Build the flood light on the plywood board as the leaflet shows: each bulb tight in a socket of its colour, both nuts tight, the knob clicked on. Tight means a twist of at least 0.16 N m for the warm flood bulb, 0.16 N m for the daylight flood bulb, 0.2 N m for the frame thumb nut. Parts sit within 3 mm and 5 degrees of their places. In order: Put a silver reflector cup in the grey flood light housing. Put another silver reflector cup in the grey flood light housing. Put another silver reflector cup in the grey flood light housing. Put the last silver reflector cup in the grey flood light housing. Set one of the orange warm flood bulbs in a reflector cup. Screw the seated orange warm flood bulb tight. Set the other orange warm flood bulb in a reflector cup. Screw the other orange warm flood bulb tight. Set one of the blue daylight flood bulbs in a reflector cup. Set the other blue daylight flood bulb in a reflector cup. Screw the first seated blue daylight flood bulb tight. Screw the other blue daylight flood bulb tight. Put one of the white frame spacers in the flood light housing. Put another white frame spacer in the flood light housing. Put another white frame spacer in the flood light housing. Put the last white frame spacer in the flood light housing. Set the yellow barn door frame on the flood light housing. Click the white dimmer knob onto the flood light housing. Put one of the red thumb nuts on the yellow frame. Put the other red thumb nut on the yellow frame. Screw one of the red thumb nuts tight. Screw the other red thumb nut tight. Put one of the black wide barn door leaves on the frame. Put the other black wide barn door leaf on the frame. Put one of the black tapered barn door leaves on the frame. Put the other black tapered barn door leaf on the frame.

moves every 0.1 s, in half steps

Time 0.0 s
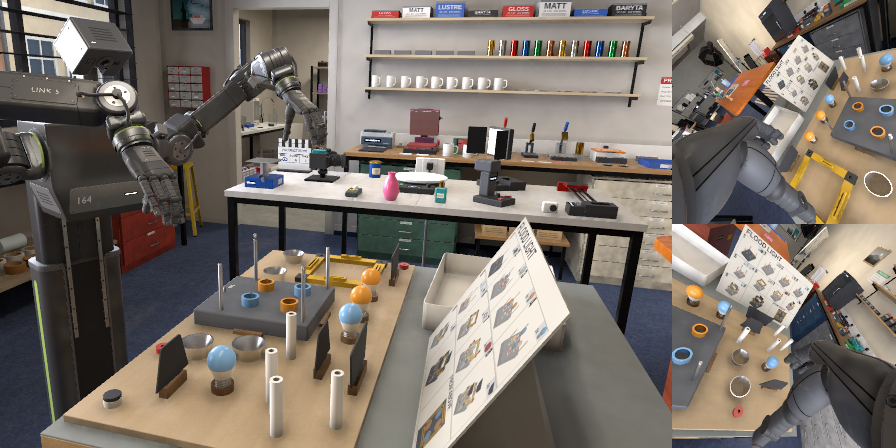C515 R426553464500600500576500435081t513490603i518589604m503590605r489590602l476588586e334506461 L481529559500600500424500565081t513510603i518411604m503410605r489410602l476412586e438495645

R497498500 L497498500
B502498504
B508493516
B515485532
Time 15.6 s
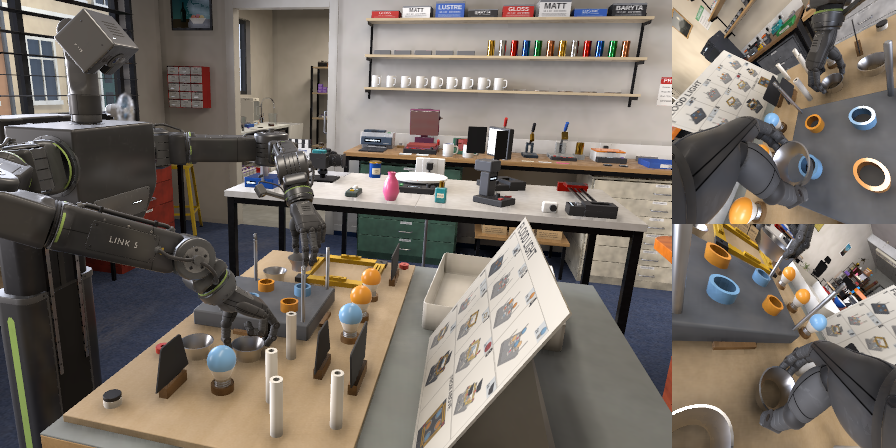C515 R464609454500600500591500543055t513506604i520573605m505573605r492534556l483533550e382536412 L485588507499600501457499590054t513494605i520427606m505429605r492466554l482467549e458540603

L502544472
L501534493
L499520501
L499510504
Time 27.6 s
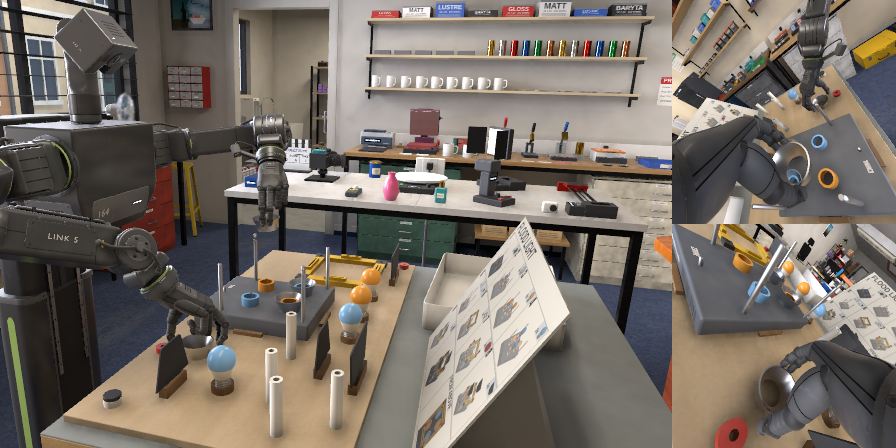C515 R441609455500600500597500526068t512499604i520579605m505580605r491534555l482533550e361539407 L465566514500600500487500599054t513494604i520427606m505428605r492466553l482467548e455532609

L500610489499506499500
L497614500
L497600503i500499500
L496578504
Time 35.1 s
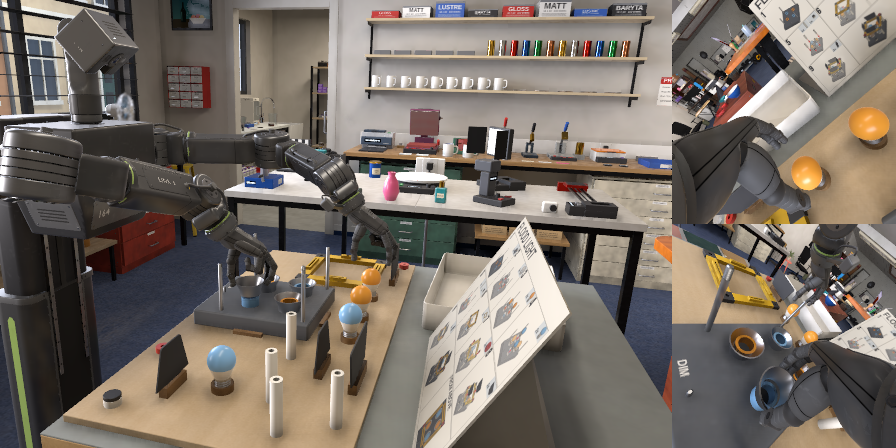C515 R459594491500600500597500526054t513506605i520572605m505573605r492534552l482534546e400527422 L524591520500600500403500526066t512500604i520421606m505421605r492467556l482467550e460539591

R500514500494500503500 L497536500t500495500m500505500
R499516501 L497546500t500499500i500499500m500501500
R499520501 L497546500t500495500i500501500m500502500r500499499l500500499
R499522501 L497538500t500498500r499500500l500500501
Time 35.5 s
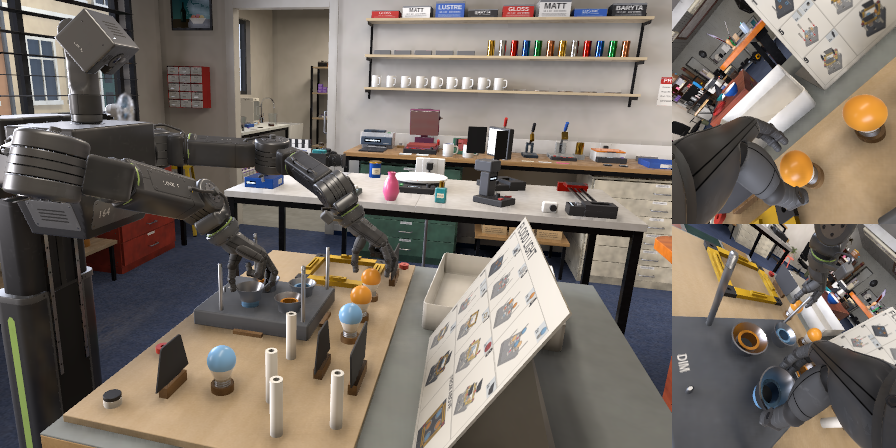C515 R460597491498600497596502526054t513506605i520572605m505573605r492534552l482534546e401527423 L524598520500600500403500526057t512495604i520424606m505426605r492466555l482467549e460543590

R499520501 L497526500t500498500i500501500l500501500e500508492
R496516502 L497514500t500496500i500502500m500503500r500500498l500500499
R497510500 Lt500501500m500500501r500499500l501500500
Lm500499500r500500501
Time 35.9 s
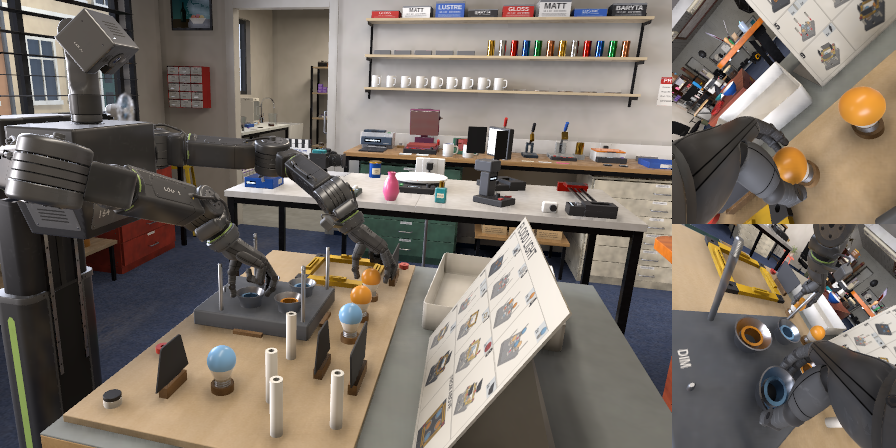C515 R460600491498600497596502526054t513506605i520572605m505573605r492534552l482534546e402529424 L523601520500600500403500526053t512493605i520426606m505428606r492466555l482467549e460544589

R499502501 L499500501m500499500r500500501l500500501
hold
hold
Rr500500499
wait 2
R497498500500498500500t500501500m500499500 Lt500495500i500504500m500505500
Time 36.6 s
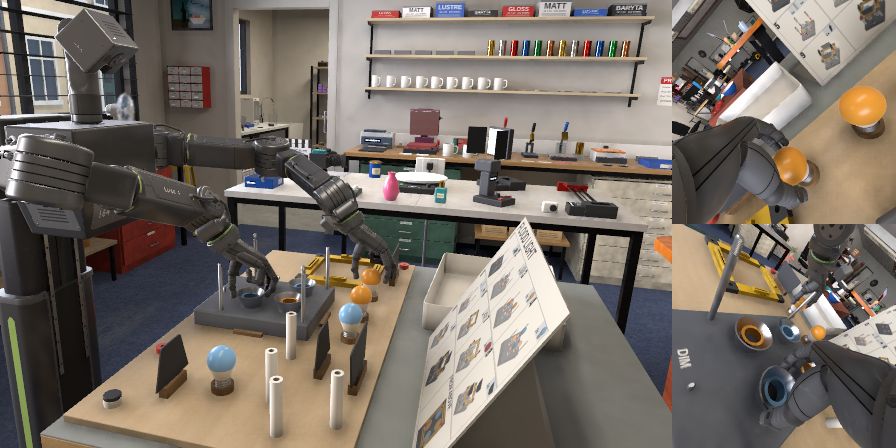C515 R460600491498600497596502526054t513507605i520572605m505573605r492534551l482534546e402530424 L524601520500600500403500526055t512494604i520427606m505427605r492466555l482467550e459544589

R497496500t500499500i500499500m500499500r500500501
R497486500i500501500m500501500 Lt500495500i500504500m500505500
R499470501t500498500i500502500m500502500 Lt500496500i500504500m500505500
R499436501t500498500i500503500m500503500 Lt500496500i500504500m500505500
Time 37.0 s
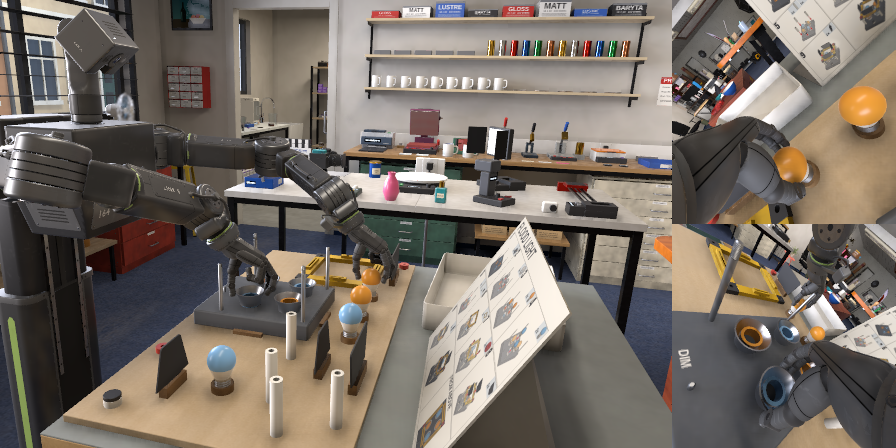C515 R460598491498600498596502527056t513505605i520573605m505573605r492534552l482534546e402529423 L524601520500600500403500526045t512489605i520431606m505433605r492466555l482467550e459544589

R497402500t500497500i500504500m500504500 Lt500496500i500505500m500505500
R496380493t500496500i500506500m500505500l500500501e467436494 Lt500501500i500505500m500502500
R494376480r500500502e457438490 Li500506500m500500499
R490386455500494500500l500500502e438452478 Lt500498500i500501500m500502500
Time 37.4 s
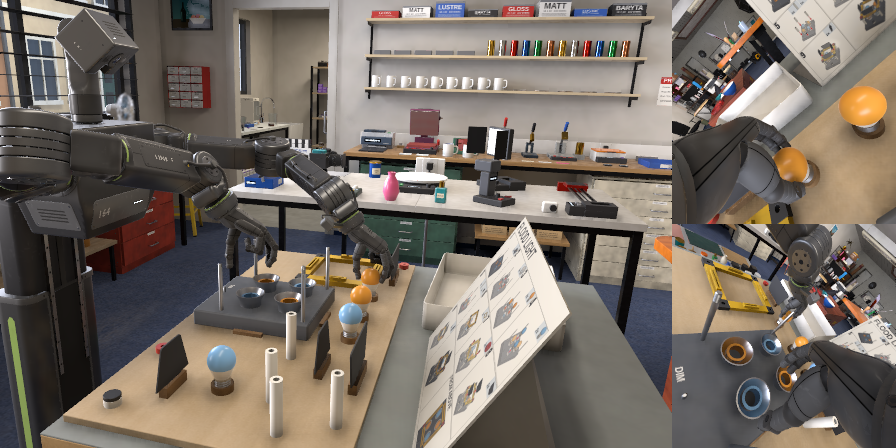C515 R460581489499600497596502527065t513501605i520579605m505578605r492534552l482534547e397519422 L524601520500600500403500526041t512490605i520436606m505435605r492466555l482467550e460544589

R485402428500490500500t500498500 Lt501490499i500502499m500504499r500500499l500500499
R480424402501486499500t500499499r500500502 Lt501483498i499504499m500507499r500500497l501500498
R478442386503484500500l500500501 Lt501483497i499507499m500507498
R476452379503484500500l500500501 Lt501484497i499508499m500509498l501499498
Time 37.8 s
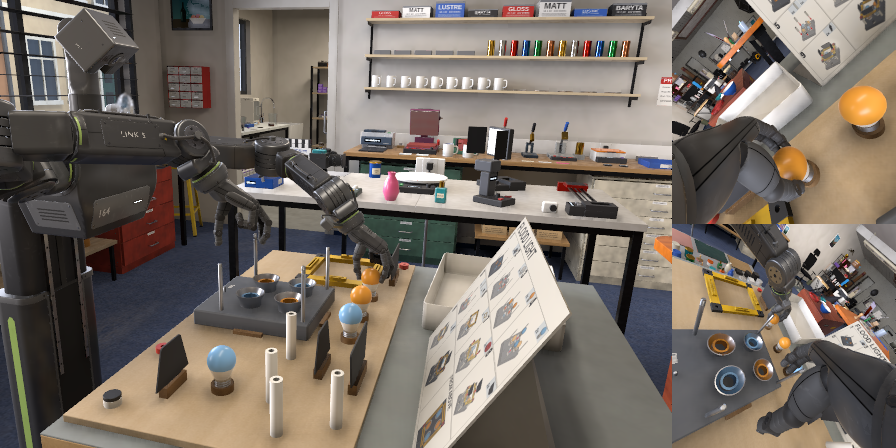C515 R457567475499600498594501533067t513500605i520580605m505579605r492534555l482534548e382518415 L524602520500600500403500526038t513487604i520436605m505436605r492466553l482467548e459544589

R476456376503482500500t500499500 Li499509499r500500498l501500498
R476456376501482499500 Lr500500498
R477458381501482499500l500500501 L497498503r500500498l500500498
R479464396500486500500e452516490
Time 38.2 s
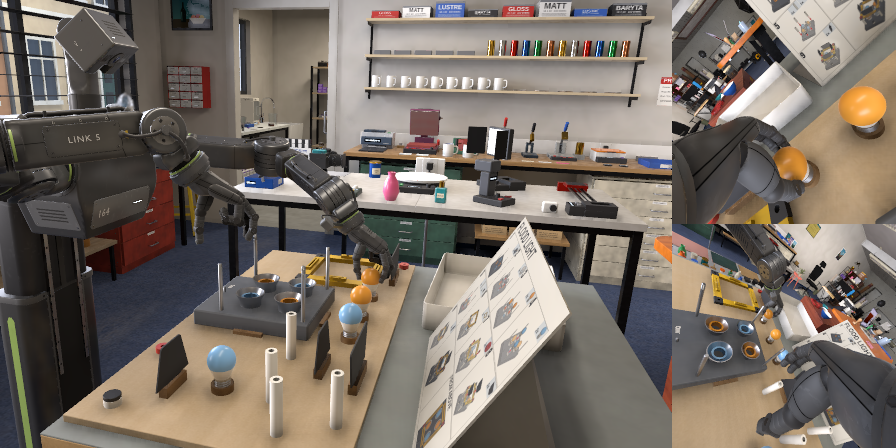C515 R454560455500600500590500543068t513499605i520580605m505579605r492534555l482534549e368524409 L524601520500600500403500526038t513487604i520436606m505436605r492466551l483467546e459544589

R484472420500490500500l501499501 Lr500500498l500500498
R490482452500494500500
hold
R497496494 Lr500499498l500499499
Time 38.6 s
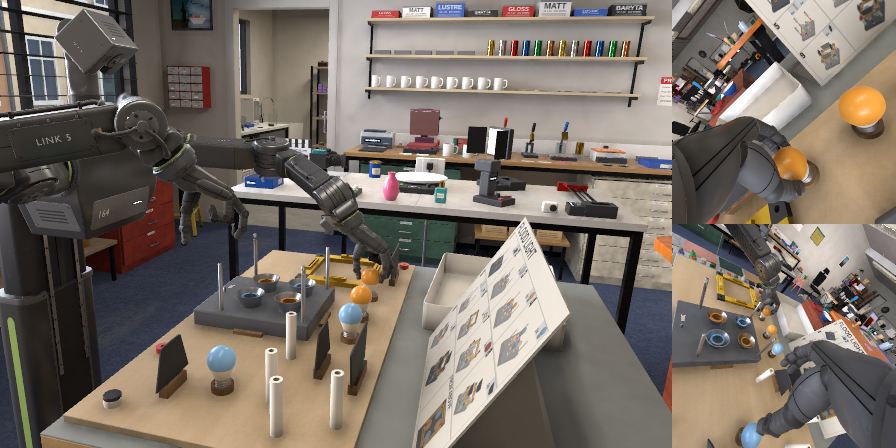C515 R452556444501600501588499547068t513499605i520580605m505579605r492534555l482533550e363526409 L524601520500600500403500526038t513487604i520436606m505436605r492467549l482467545e459544589

hold
hold
hold
L497490503
L497478503r499499499l500499499
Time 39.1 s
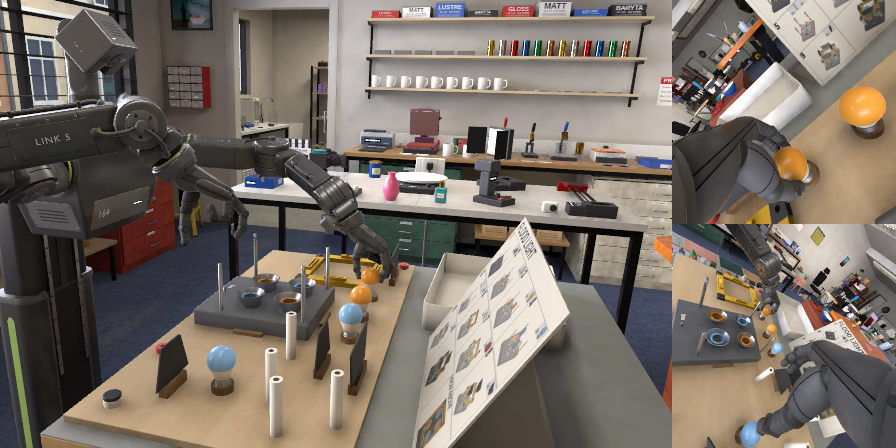C515 R452556444500600500588500547068t513499605i520580605m505579605r492534555l482533550e363526409 L524601520500600500403500526038t513487604i520436606m505436605r492466548l482466544e459544589

L497454503
L499430501
L499400501
L497376500
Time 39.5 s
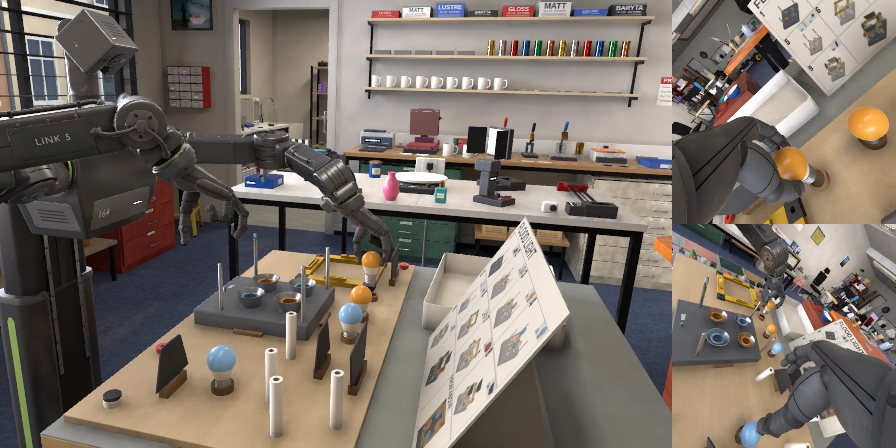C515 R452556444500600500588500547068t513499605i520580605m505579605r492534555l482533550e363526409 L524591520500600500403500526038t513487604i520436606m505437605r491465547l482465543e460540590

L496362502500498500500e497434494
L490360502500496500500e495430490
L466372498501482501500e490418488
L436392492500466500500e483406486
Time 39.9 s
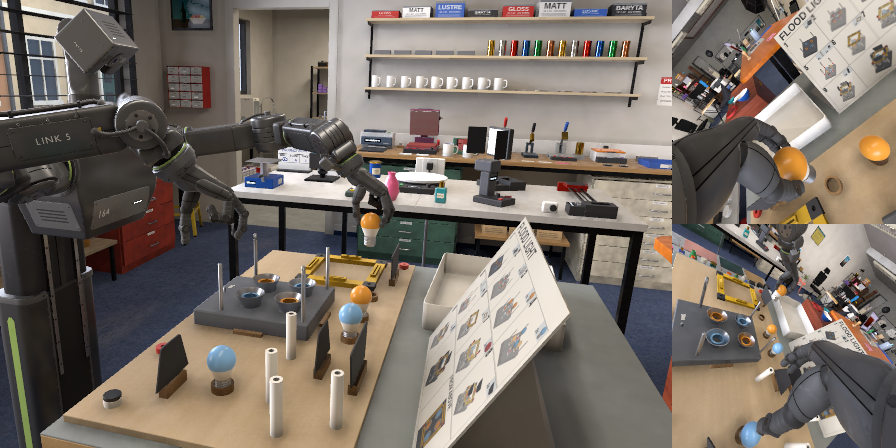C515 R452556444500600500588500547068t513499605i520580605m505579605r492534555l482533550e363526409 L521567519500600500402500521038t513487604i520437606m505437605r491465547l482465543e459528590

L402434488500446500500e475398480
L379474486500432500500e468396464
L366508485501424501500e460396443
L361524485501420501500t500484497r500499500e447392416
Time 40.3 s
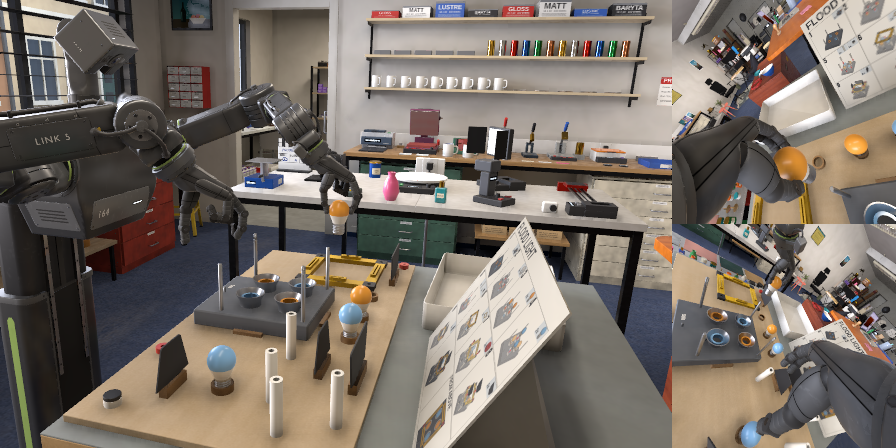C515 R452556444500600500588500547068t513499605i520580605m505579605r492534555l482533550e363526409 L502562516500600499401500484038t513487604i520437606m505437605r491465547l482465543e454511586

L361530485501418501500e431392395
L361532488501416501500e418402380
L365536489503418500500e414424376
L371544492503422500500e419452381
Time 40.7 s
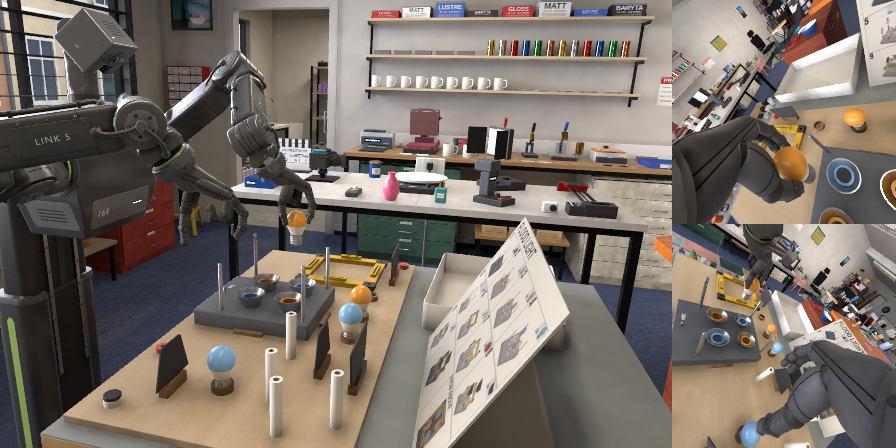C515 R452556444500600500588500547068t513499605i520580605m505579605r492534555l482533550e363525409 L479568512501600500419500442038t512487604i520437606m505437605r491464547l482465543e442494568

L392564492503434500500e447490399
L415582495501450501500
L448584498501468501500
L472574501e520546470
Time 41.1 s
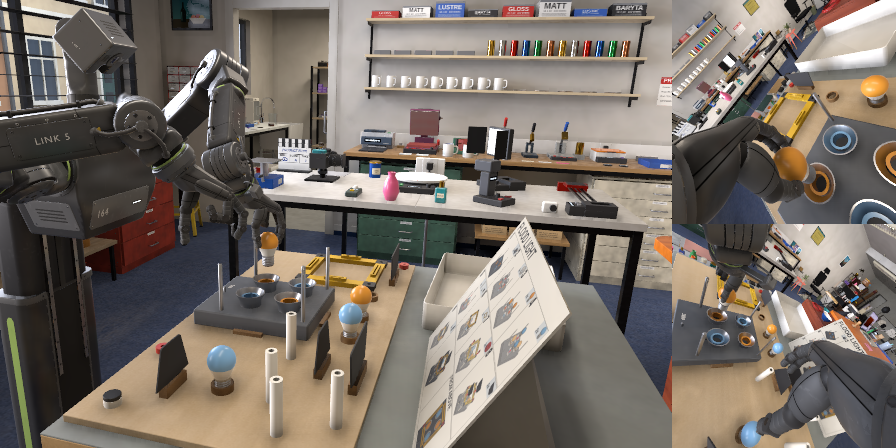C515 R452556444500600500588500547068t513499605i520580605m505579605r492534555l482533550e363525409 L466581511501600501438501422038t512487604i520437606m505437605r491464547l482465543e436494554

L489550503e522538485
L494530503
L497514503
hold
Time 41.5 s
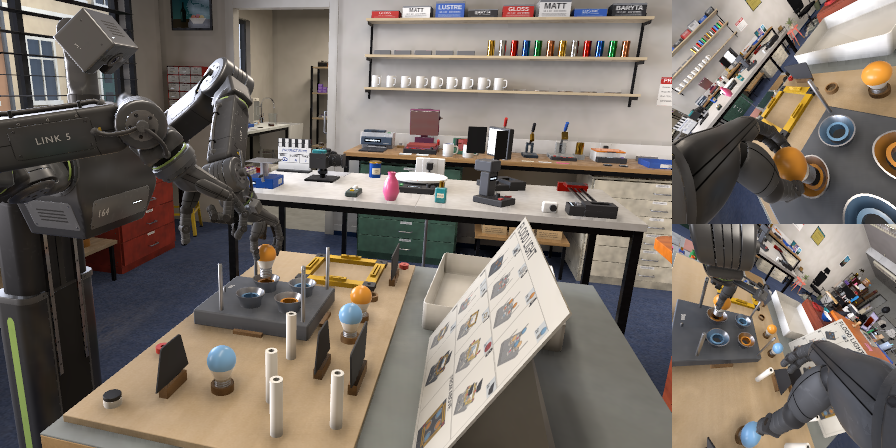C515 R452556444500600500588500547068t513499605i520580605m505579605r492534555l482533550e363525409 L465586511500600501439501421038t512487604i520437606m505437605r491464547l482465543e439499552

L499502501
hold
hold
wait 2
L497506506
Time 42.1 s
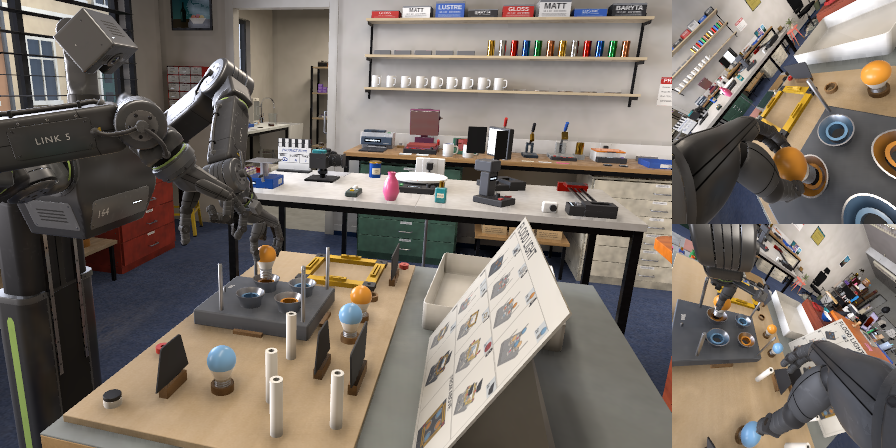C515 R452556444500600500588500547068t513499605i520580605m505579605r492534555l482533550e363525409 L465586511500600501439501421038t512487604i520437606m505437605r491464547l482465543e439499552

L497512506
L497516506e513518501
L499514504
L500512503
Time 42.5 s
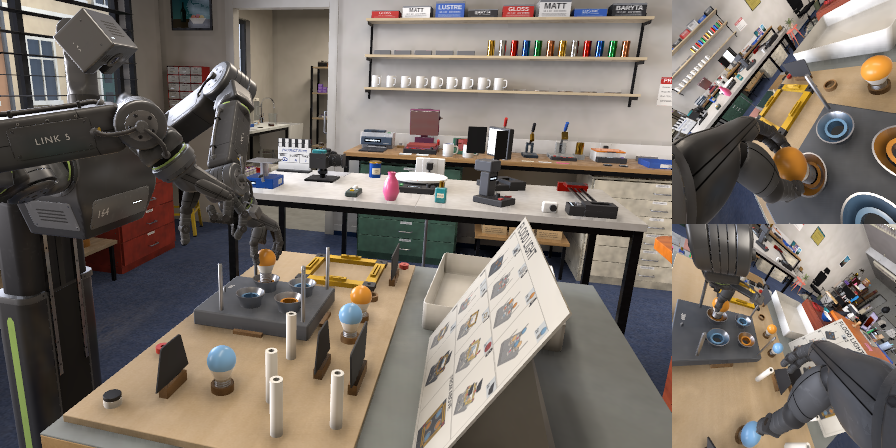C515 R452556444500600500588500547068t513499605i520580605m505579605r492534555l482533550e363525409 L465589511500600501439501421038t512487604i520437606m505437605r491464547l482465543e440501552

L500510503
L499508501
hold
L497502503
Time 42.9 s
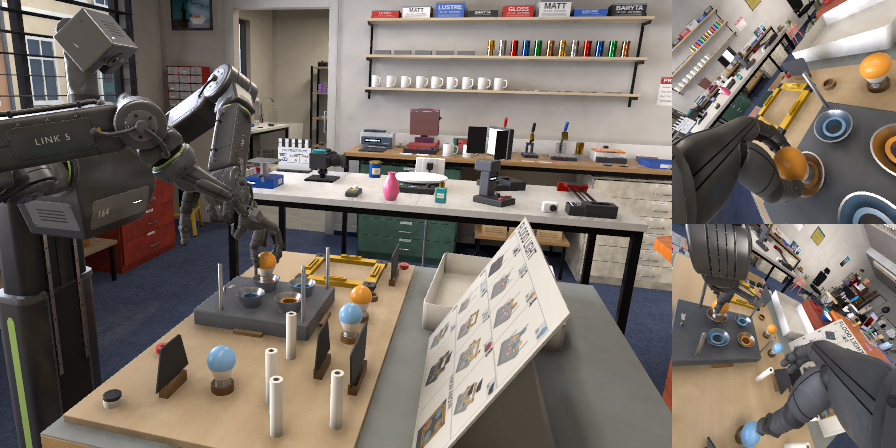C515 R452556444500600500588500547068t513499605i520580605m505579605r492534555l482533550e363525409 L465590511500600501439501421038t512487604i520437606m505437605r491464547l482465543e441502552

hold
hold
L499500504500526500500e516508521
L499500504500554500500e531512546
L499500504499590501500
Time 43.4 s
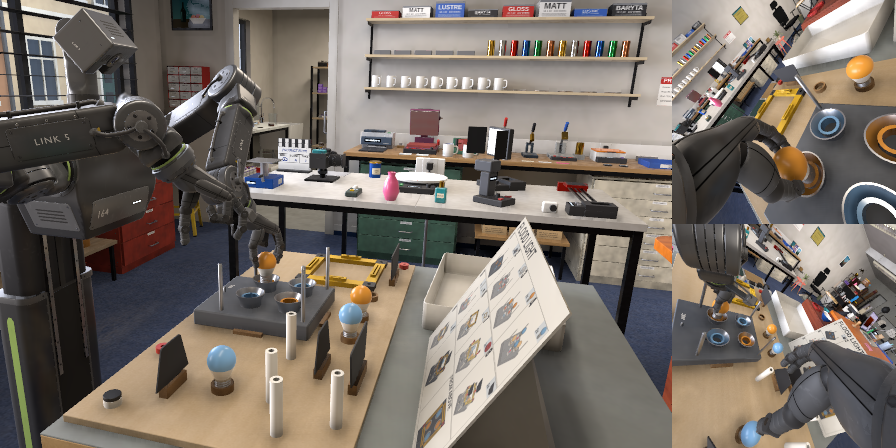C515 R452556444500600500588500547068t513499605i520580605m505579605r492534555l482533550e363525409 L465590511500600501430501429038t513487604i520437606m505437605r491464547l482465543e443502555

L500502503499614501500
L499502501499630501500e530494591
L496502502500636500500e545520616
L496500502500638500500e553546637
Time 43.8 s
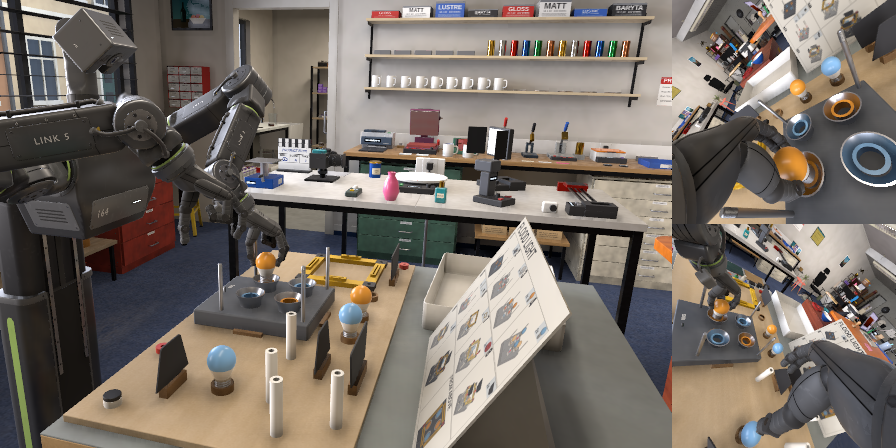C515 R452556444500600500588499547068t513499605i520580605m505579605r492534555l482533550e363525409 L465590511500600501400500499038t513487604i520437606m505437605r491464547l482465543e448502569

L496500502497638500500
L494500503497638500500e521530624
L494500503497636500500e509524607
L494502503500626500500e507532589
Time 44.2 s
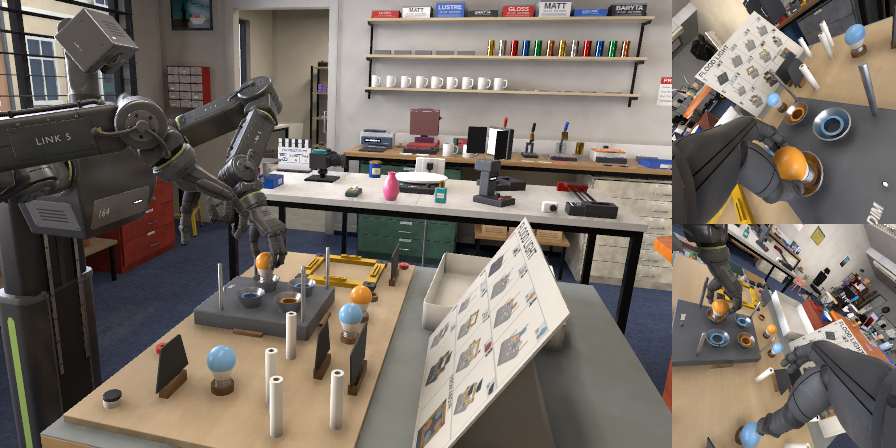C515 R452556444500600500588500547068t513499605i520580605m505579605r492534555l482533550e363525409 L465590511500600501428499569038t512487604i520436606m505436605r491464547l482465543e452507590

L496502504499616501500e505528562
L496502504497606500500t501485498i500508498m500510497e503520541
L499500504497598500500
L499500501496592499500
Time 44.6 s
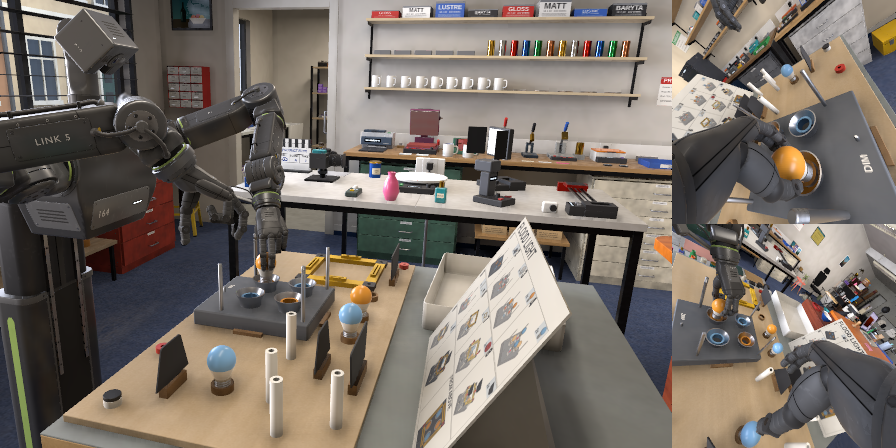C515 R452556444500600500588500547068t513499605i520580605m505579605r492534555l482533550e363526409 L465591511501600502480498598037t512486604i520436605m505436605r491464547l482465543e453511599

L499500501496594502500
L497500503497608503500
L499500504497624503500e526614481
L497500503497634503500
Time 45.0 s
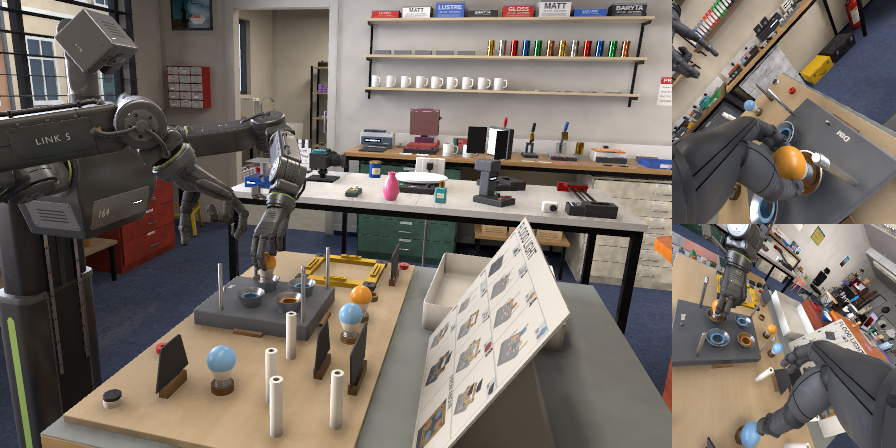C515 R452556444500600500588500547068t513499605i520580605m505579605r492534555l482533550e363526409 L465591511501600502532498595037t513486604i521436605m505436605r491464547l482465543e457528601

L497498503496626504500
L494498503496588504500
hold
hold
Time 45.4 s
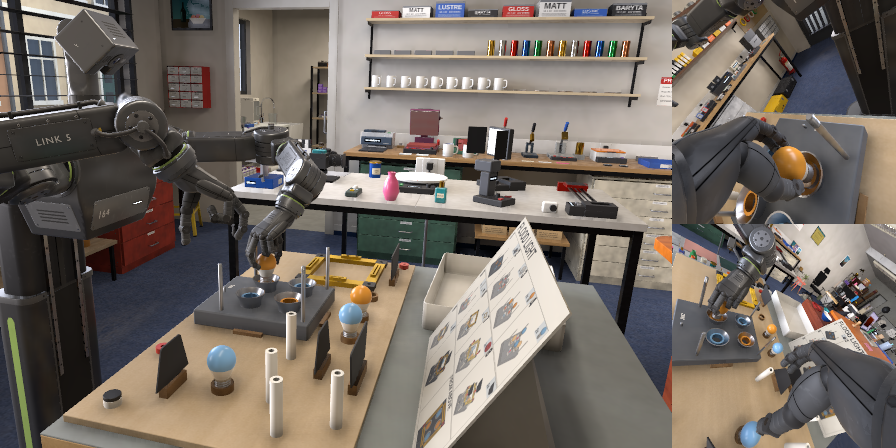C515 R452556444500600500588500547068t513499605i520580605m505579605r492534555l482533550e363526409 L465591511500600500578500563037t513486604i520437605m505437605r491464547l482465543e459537593

hold
hold
L497498503t502486498i499506500m500508498
L497500503500490500500t501494499i500503500m500504499
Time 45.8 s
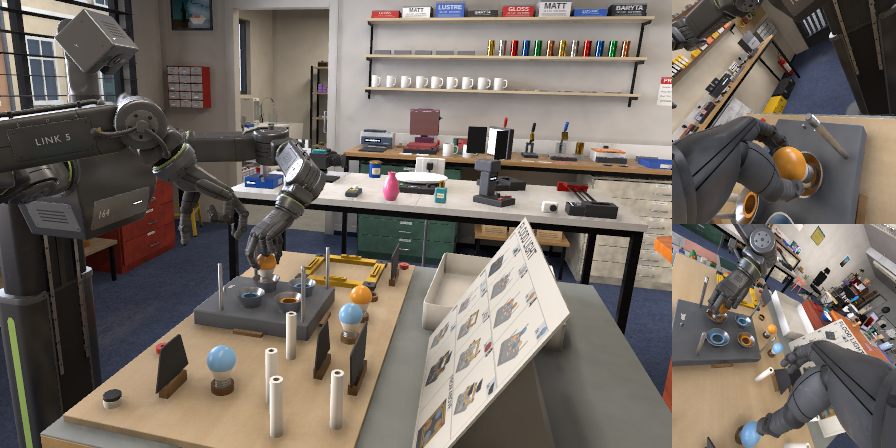C515 R452556444500600500588500547068t513499605i520580605m505579605r492534555l482533550e363526409 L465591511500600500578500562037t512487605i520437605m505437605r491464547l482465543e459537592

L497500503500456500500t500501500i500499500m500499500e497486530
L497500503500416500500m500499500
L499498504500386500500t500501500i500498500m500498500e485444566
L500496503497376500500t500502500i500497500m500498500
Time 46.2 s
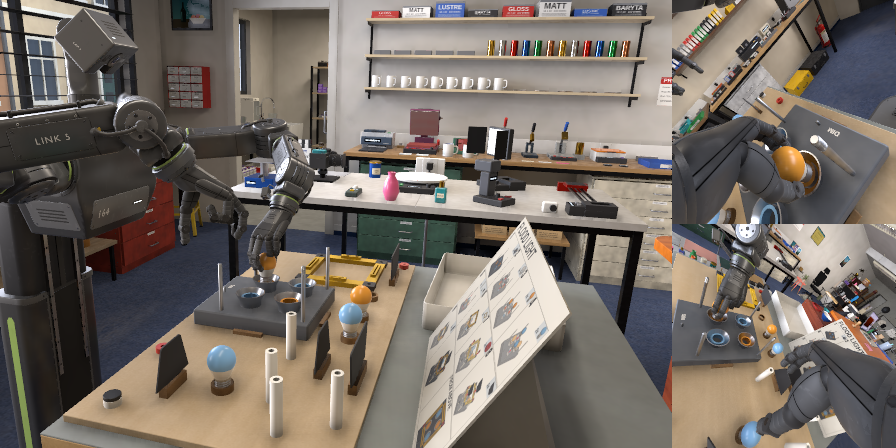C515 R452556444500600500588500547068t513499605i520580605m505579605r492534555l482533550e363525409 L465591511501600501550499586040t512488604i521436605m505435605r491464547l482465543e458533599

L499494501496388502500i500497500m500498500e477398525
L497494500494402500500m500498500
L497496500497414500500m500499500
L496498504500420500500t501500500m500499500r500501503l500500502e469398454
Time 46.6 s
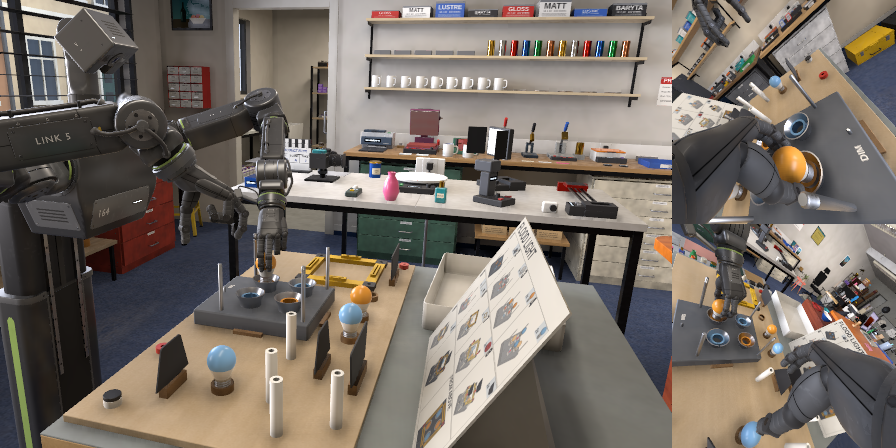C515 R452556444500600500588500547068t513499605i520580605m505579605r492534555l482533550e363525409 L465591511501600500486500599045t512490604i521433605m505432605r491464547l482465543e454514600

L496498504499422501500l501502504e488464481
L497496503499420501500i499499500r500502506l500501503e507518501
L501496501499408499500l500502504
L504496501497392497500r500501504l500501503
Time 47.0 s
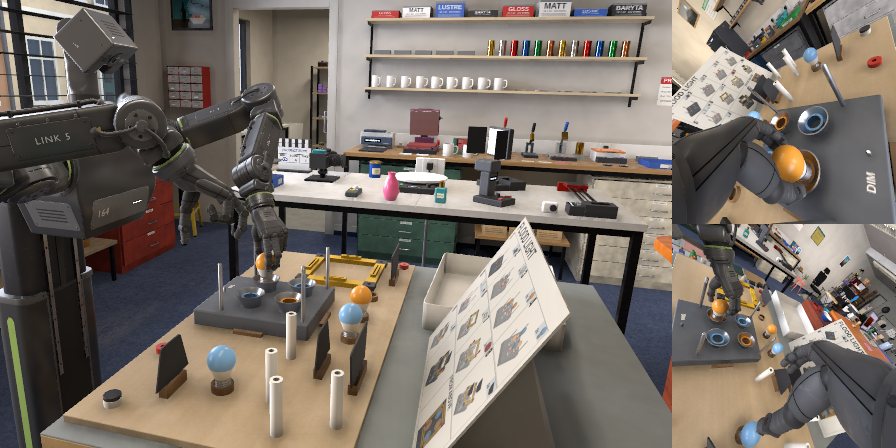C515 R452556444500600500588500547068t513499605i520580605m505579605r492534555l482533550e363525409 L465591511499600501442498581046t513490604i520432605m505432605r491466553l482467547e453511598

L500496500498380496500e512516437
L499496499498372496500e502494407
L499496499500370497500l501500501e487468382
L497496500500370497500t500499500r500500501e473456368
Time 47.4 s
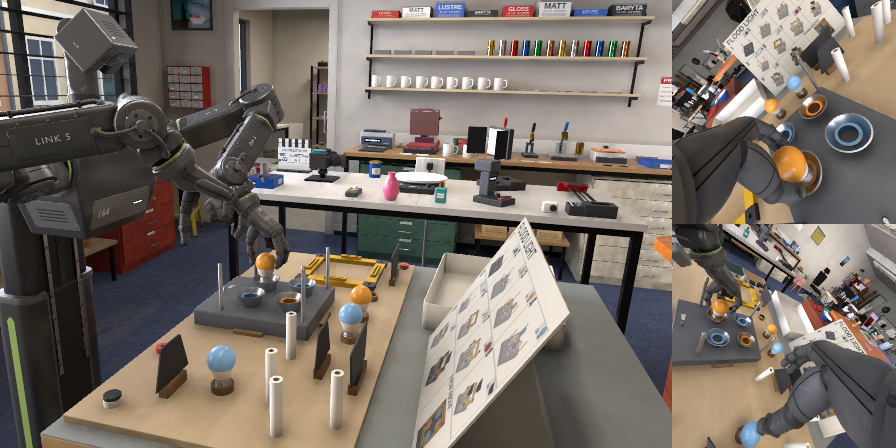C515 R452556444500600500588500547068t513499605i520580605m505579605r492534555l482533550e363525409 L465591511499600500403499523046t513490604i520432605m505432605r491466555l482467549e454511585

L497496503501370499500e450440357
L497496503501368499500e440446359
L499496504501368499500e449474379
L497496503501368499500e449488390
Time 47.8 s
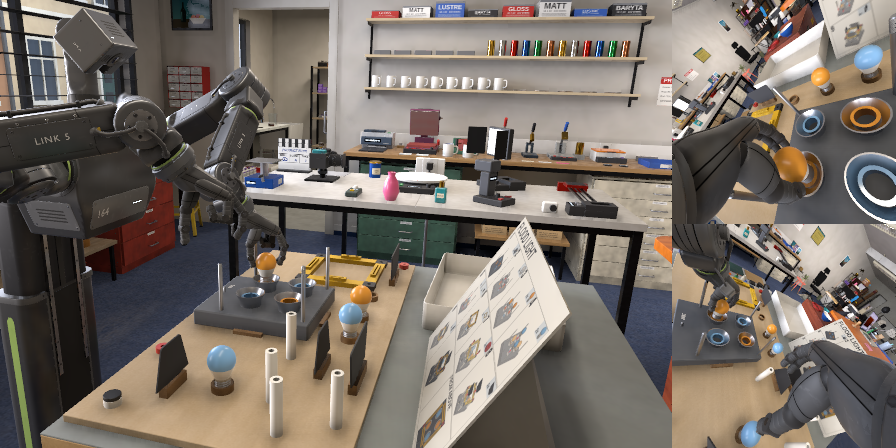C515 R452556444500600500588500547068t513499605i520580605m505579605r492534555l482533550e363525409 L465590511500600499413500450045t513489604i520432605m505432605r491466555l482467550e447503564

L496498502503390500500e454496411
L496496502500430500500
L497496500500468500500
hold
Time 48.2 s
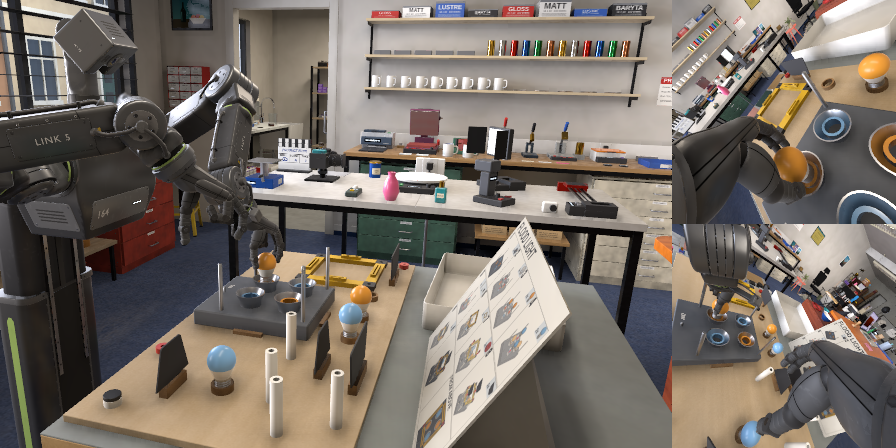C515 R452556444500600500588500547068t513499605i520580605m505579605r492534555l482533550e363525409 L465590511500600500439500421045t512489604i520432605m505432605r491466555l482467550e441502553

L497498503
hold
Lt500497500i500503500m500503500
L499500501500502500500t500495500i500505500m500505500
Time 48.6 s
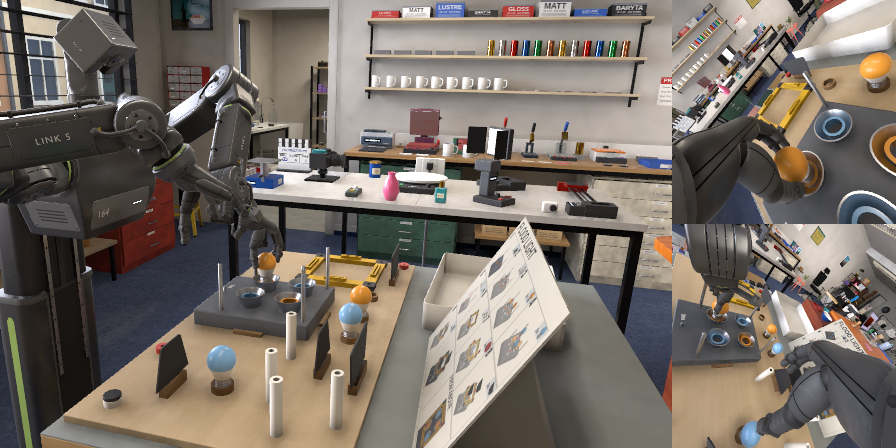C515 R452556444500600500588500547068t513499605i520580605m505579605r492534555l482533550e363525409 L465590511500600500439500421043t513488604i520433605m505433605r491466555l482467550e441502553

Lt500495500
L499500504500504500500t501500500i501500500m501500500
L497500503500510500500t500495500i500502500m500502500
L497500503501544501500t501489499i500504500m500504499r500500498l500500498e524508533
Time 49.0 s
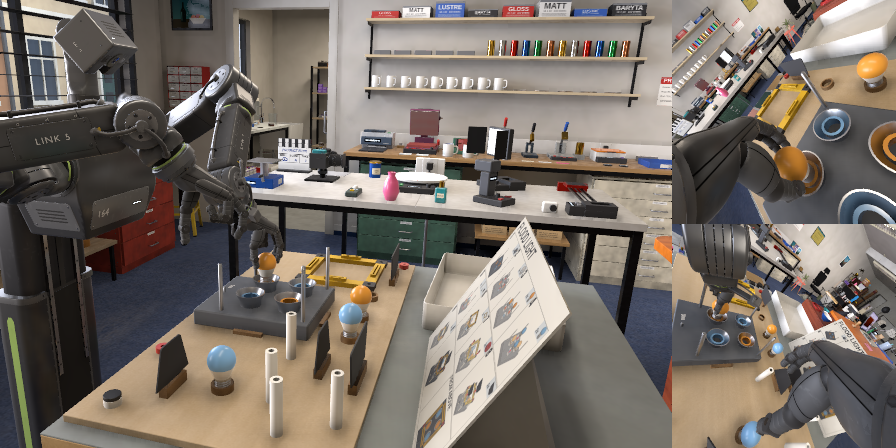C515 R452556444500600500588500547068t513499605i520580605m505579605r492534555l482533550e363525409 L465590511500600500436500423040t513487605i520434605m505435605r491466555l482467550e441502553

L499500501500584500500t500485497i499506499m500506498e535506560
L500500503500612500500t500487498i499507499m500506498r500500497e530490574
L499500504499626499500t500486497i499508499m500508498l501500498
L497500503499630501500r500500498e538508606
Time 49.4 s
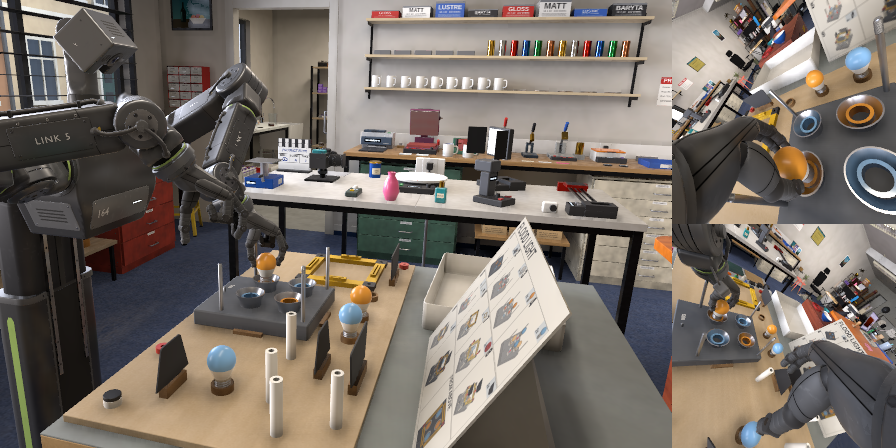C515 R452556444500600500588500547068t513499605i520580605m505579605r492534555l482533550e363525409 L465591511500600500406500466038t513486604i520436605m505436605r492466553l482467547e445501563

L497500503500630500500r500500498l501499498e545528624
L497500503500630500500r500500498l500500498
L497500503499630499500
L497500503499630501500r500500498l500500498e517528611
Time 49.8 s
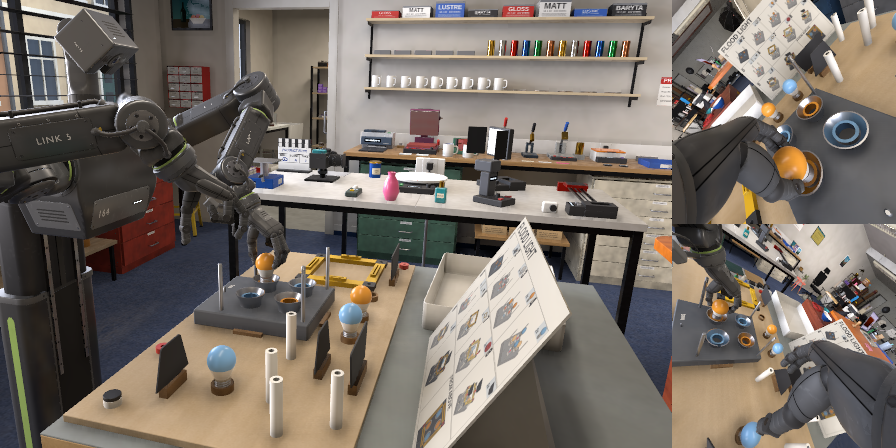C515 R452556444500600500588500547068t513499605i520580605m505579605r492534555l482533550e363525409 L465591511500600501412500547038t513486604i520435605m505436605r492467550l482467545e451505583

L497500503499628501500e515540604
L497500503499618501500e511542584
L497500503497608500500r500499498l500499499e506530555
L497500503497598500500e508534538
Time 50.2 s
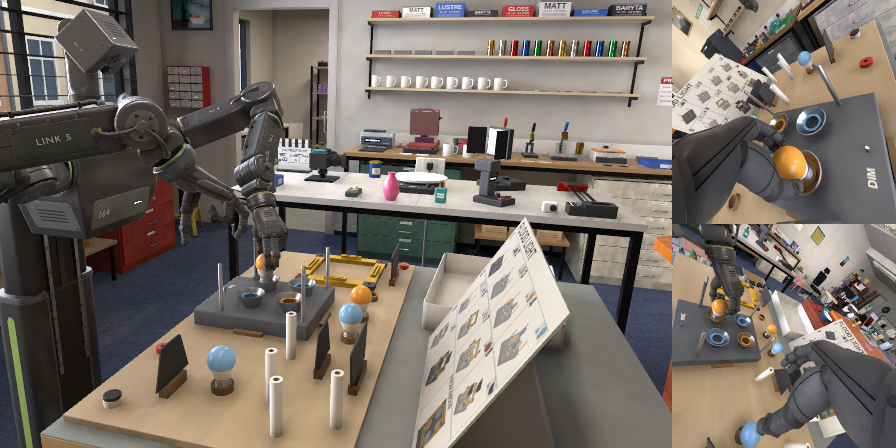C515 R452556444500600500588500547068t513499605i520580605m505579605r492534555l482533550e363526409 L465591511500600502461499592037t512485604i520435605m505435605r492466548l482466543e453510597

L499498501497594500500
L499498501497592500500
L499500501497598503500
L499500501499610501500
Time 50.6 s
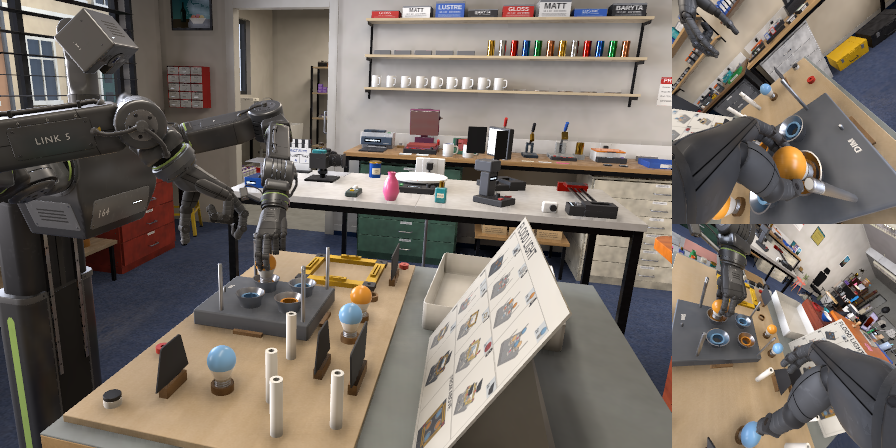C515 R452556444500600500588500547068t513499605i520580605m505579605r492534555l482533550e363525409 L465591511501600501513499599038t513486604i520435605m505435605r492466548l482466543e455522602

L497500503499622501500e523600464
L497500503499628501500
L496498502497612503500e513548427
L496498502497574503500
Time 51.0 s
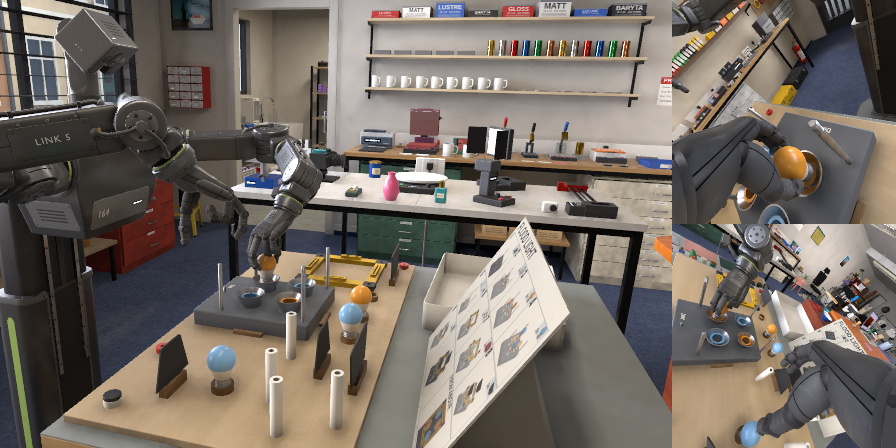C515 R452556444500600500588500547068t513499605i520580605m505579605r492534555l482533550e363526409 L465591511500600500572500569038t513486604i520436605m505436605r492466548l482466543e459536595

hold
hold
hold
hold
Lt500488498i500505499m501505499r500499500l500499500
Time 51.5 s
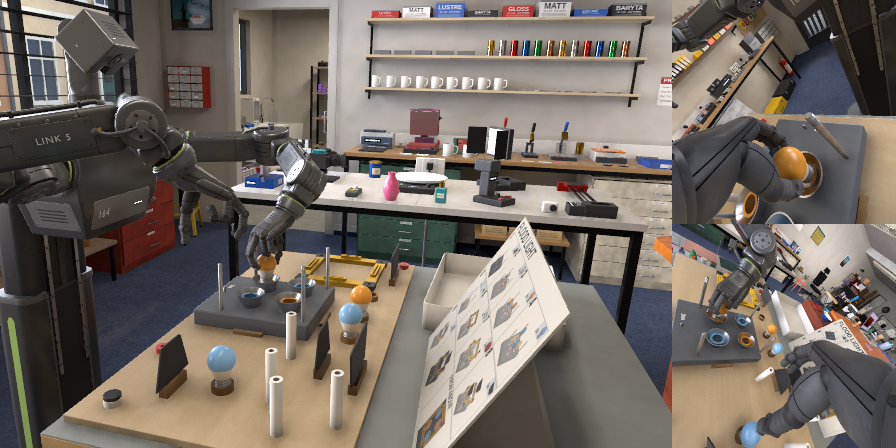C515 R452556444500600500588500547068t513499605i520580605m505579605r492534555l482533550e363526409 L465591511499600499578501562038t512486604i520436605m505436605r492466548l482466543e459537592

L497498503501490499500t500495500i500502500m500502500
L497498503501456499500t500501500i500499500m500499500r500501500l500501500
L497500503503416497500i500498500m500499500r500501500l500501500e492470555
L499500504501386499500t501501500i500498500m500498500
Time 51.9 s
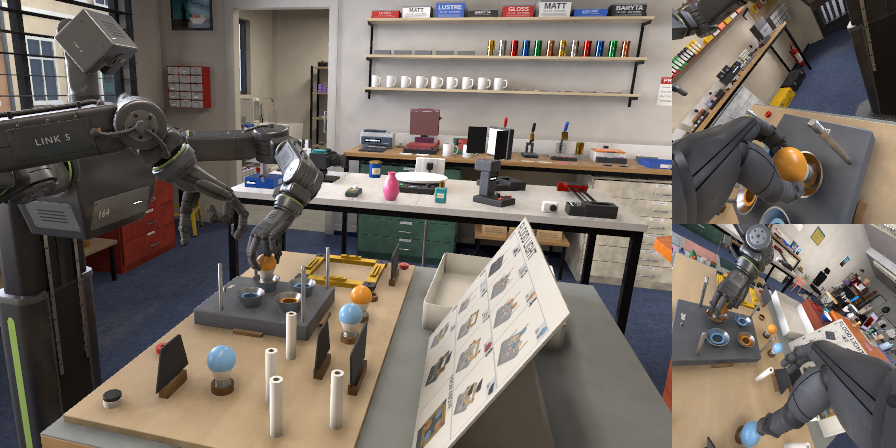C515 R452556444500600500588500547068t513499605i520580605m505579605r492534555l482533550e363526409 L465591511500600501564500577041t512488604i520435605m505435605r492466548l482466543e459535596

L499498504499376499500t501502500i500497500m500497500e481420553
L497496503496386499500
L497496500496400499500e471376490
L497496500497412500500r500500502l500500501
